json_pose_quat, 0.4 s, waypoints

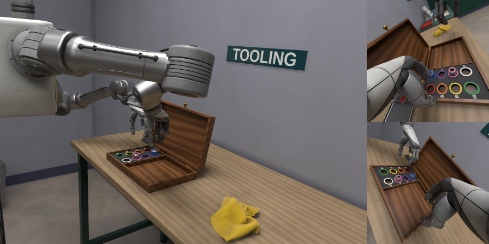R 456 -128 174, 0 0 -100, 78 62 0, 46, tips 13 19 134, 25 82 136, 6 82 135, -10 44 71. L 513 178 110, -9 -11 -99, -57 82 -4, 58, tips 12 -14 134, 26 -87 136, 7 -88 135, -11 -43 71. Base. Camera 22 -1076 534, 49 84 -26, 87 -49 7
{"right": {"position": [0.456, -0.128, 0.174], "rotation": [0.001, -0.433, -0.901, -0.002], "gripper": 0.046, "thumb": [0.013, 0.019, 0.134], "index": [0.025, 0.082, 0.136], "middle": [0.006, 0.082, 0.135], "ring": [-0.010, 0.044, 0.071]}, "left": {"position": [0.513, 0.178, 0.110], "rotation": [0.060, 0.295, -0.953, 0.039], "gripper": 0.058, "thumb": [0.012, -0.014, 0.134], "index": [0.026, -0.087, 0.136], "middle": [0.007, -0.088, 0.135], "ring": [-0.011, -0.043, 0.071]}, "base": [0.000, 0.000, 0.000]}

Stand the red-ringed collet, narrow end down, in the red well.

{"right": {"position": [0.457, -0.128, 0.174], "thumb": [0.014, 0.020, 0.134], "index": [0.026, 0.081, 0.136], "middle": [0.007, 0.082, 0.135]}, "left": {"position": [0.528, 0.273, 0.115], "rotation": [0.067, 0.297, -0.952, 0.041], "gripper": 0.057, "index": [0.026, -0.088, 0.136], "middle": [0.007, -0.087, 0.135], "ring": [-0.011, -0.044, 0.071]}, "base": [0.000, -0.001, 0.000]}
